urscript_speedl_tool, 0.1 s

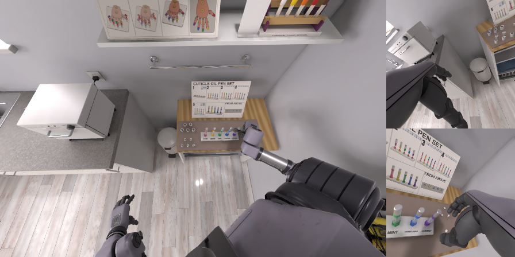R 318 755 307, 0 100 0, 48 0 88, 50, tips 15 14 125, 23 79 125, 5 80 126, -11 40 66, -27 37 60. L -290 730 -113, 0 100 0, 41 0 -91, 96, tips 15 12 123, 26 -105 124, 5 -106 125, -16 -106 122, -40 -102 103. Base. Camera 960, 0 92 40, 100 0 0

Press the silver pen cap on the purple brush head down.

speedl(in_tool([-0.089, -0.169, -0.061, 0.00, 0.00, 0.00]), a=5) # right
rq_move(121) # right
set_thumb([0.000, 0.000, 0.000]) # right
set_index([0.000, 0.000, 0.000]) # right
set_middle([0.000, 0.000, 0.000]) # right
set_ring([0.000, 0.000, 0.000]) # right
set_little([0.000, 0.000, 0.000]) # right
speedl(in_tool([0.000, 0.000, 0.000, 0.00, 0.00, 0.00]), a=5) # left
rq_move(0) # left
set_thumb([0.000, 0.000, 0.000]) # left
set_index([0.000, 0.000, 0.000]) # left
set_middle([0.000, 0.000, 0.000]) # left
set_ring([0.000, 0.000, 0.000]) # left
set_little([0.000, 0.000, 0.000]) # left
set_base([0.000, 0.000, 0.00])
